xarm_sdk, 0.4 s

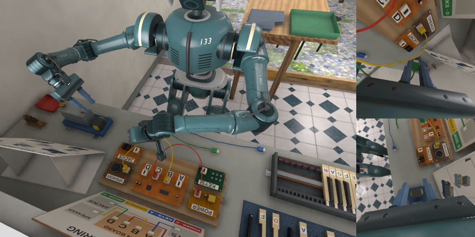R 425 -341 219, 0 50 -87, 100 0 0, 38. L 494 -98 176, -1 -65 -76, 63 -59 50, 19. Base. Camera 768 203 770, -56 -24 -79, -34 94 -5
right.set_servo_cartesian([424.9, -340.8, 219.0, 179.9, -29.9, 90.3])
right.set_gripper_position(293)
left.set_servo_cartesian([494.0, -98.5, 176.1, 146.5, 24.4, 31.3])
left.set_gripper_position(147)
base.move(0.0, 0.0, 0.0)

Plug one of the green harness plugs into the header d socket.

left.set_servo_cartesian([534.1, -64.3, 146.1, 174.0, 35.7, 78.3])
left.set_gripper_position(69)
base.move(-0.1, -0.2, 0.0)
